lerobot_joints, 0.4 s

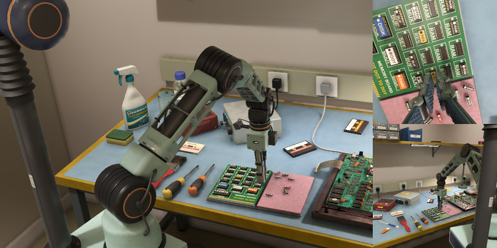R joints 13 53 23 83 -23 49 -89, 603 16 862, 0 1 -100, 96 27 0, 7. Torso joints 378. Base. Camera -585 -769 1815, 65 60 -46, 63 -77 -10
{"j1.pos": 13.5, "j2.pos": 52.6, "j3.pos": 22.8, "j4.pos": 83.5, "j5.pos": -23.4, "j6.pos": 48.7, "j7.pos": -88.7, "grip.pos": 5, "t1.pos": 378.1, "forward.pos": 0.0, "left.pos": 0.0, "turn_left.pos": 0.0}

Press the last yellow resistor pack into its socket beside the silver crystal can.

{"j1.pos": 13.2, "j2.pos": 53.4, "j3.pos": 22.6, "j4.pos": 83.2, "j5.pos": -23.6, "j6.pos": 48.3, "j7.pos": -88.6, "grip.pos": 0, "t1.pos": 376.6, "forward.pos": -0.1, "left.pos": 0.1, "turn_left.pos": 0.0}
